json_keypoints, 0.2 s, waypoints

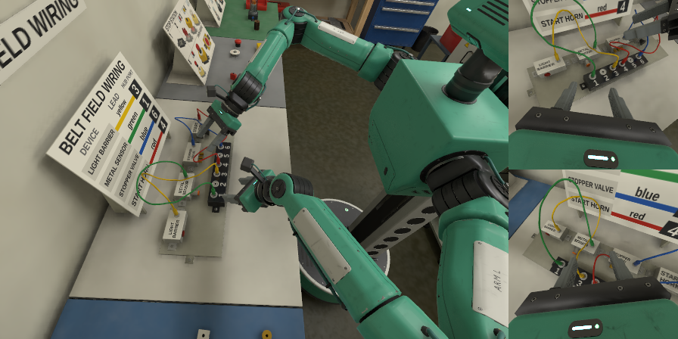R 701 -14 1018, 58 39 -71, 57 -82 1, 60. L 594 161 1015, 59 -42 -69, -58 -82 0, 60. Base. Camera 577 527 1591, -5 -61 -79, -100 -2 7
{"right": {"points": [631.0, -61.6, 1103.0, 678.3, 18.4, 1017.3, 723.9, -47.3, 1018.3]}, "left": {"points": [523.4, 211.4, 1097.9, 571.2, 128.3, 1015.4, 617.6, 193.5, 1015.4]}, "base": [0.0, 0.0, 0.000]}

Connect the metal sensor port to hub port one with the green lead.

{"right": {"points": [602.3, -87.6, 1126.3, 649.3, -7.4, 1040.6, 694.9, -73.0, 1041.5]}, "left": {"points": [493.7, 237.2, 1121.4, 541.1, 154.2, 1038.6, 587.6, 219.3, 1038.6]}, "base": [0.0, 0.2, 0.000]}
